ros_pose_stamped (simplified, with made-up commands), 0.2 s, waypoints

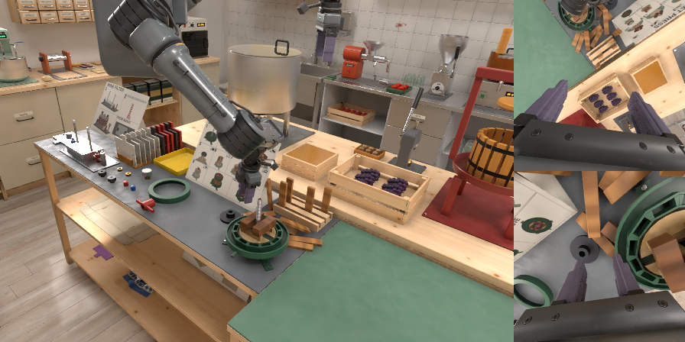R 316 -30 138, -10 14 -99, 39 -91 -17, 42. L 546 8 637, 0 0 -100, 0 100 0, 94. Base. Camera 226 -1131 817, 10 88 -46, 99 -9 5
right_pose: {position: {x: 0.3159, y: -0.0297, z: 0.1376}, orientation: {x: -0.976, y: -0.201, z: 0.033, w: 0.078}}
right_gripper: {position: 0.0420}
left_pose: {position: {x: 0.5457, y: 0.0081, z: 0.6369}, orientation: {x: 0.000, y: 1.000, z: 0.001, w: 0.000}}
left_gripper: {position: 0.0940}
base: {forward: 0.0000, left: 0.0000, turn_left: 0.000}

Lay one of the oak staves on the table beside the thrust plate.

right_pose: {position: {x: 0.3515, y: -0.0009, z: 0.1056}, orientation: {x: -0.982, y: -0.164, z: 0.061, w: 0.076}}
left_pose: {position: {x: 0.5455, y: 0.0079, z: 0.6368}, orientation: {x: 0.000, y: 1.000, z: 0.000, w: 0.000}}
base: {forward: -0.0001, left: -0.0001, turn_left: 0.000}
